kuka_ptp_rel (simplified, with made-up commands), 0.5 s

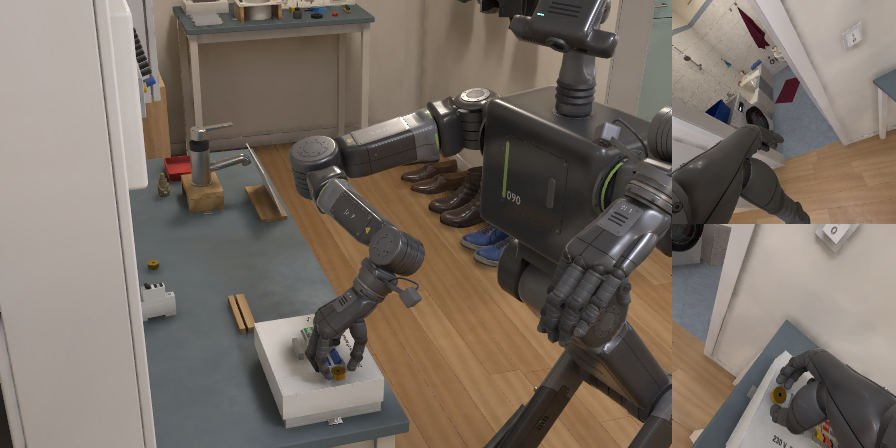R joints 79 20 -95 108 39 -92 102, 454 -18 98, 0 0 -100, 98 -20 0, 29, tips 14 25 124, 24 69 125, 6 69 125, -10 40 66, -22 40 59. L joints 95 74 -45 97 83 -104 19, 410 445 446, 0 0 -100, -100 0 0, 96, tips 15 12 123, 21 -106 124, 4 -106 125, -13 -107 122, -28 -104 102. Torso joints 315. Base. Camera 1104 1034 991, -47 -76 -45, -86 52 1

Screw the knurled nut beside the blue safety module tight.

R: PTP_REL {A1 6.89, A2 11.63, A3 -7.03, A4 -1.39, A5 16.98, A6 41.94, A7 -54.65}
L: PTP_REL {A1 -0.18, A2 0.19, A3 -0.02, A4 -0.09, A5 0.07, A6 0.23, A7 -0.19}
